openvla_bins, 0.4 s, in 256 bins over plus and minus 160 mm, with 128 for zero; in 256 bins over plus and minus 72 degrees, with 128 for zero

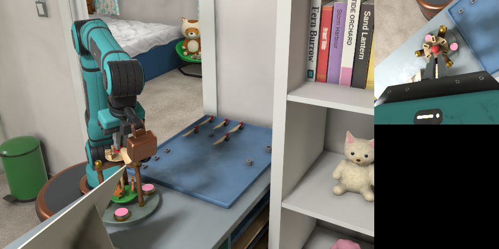R -181 52 1095, -15 72 68, 85 -26 46, 7. Camera 1494, -6 -91 -42

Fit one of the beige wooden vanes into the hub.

128 131 130 128 128 128 1
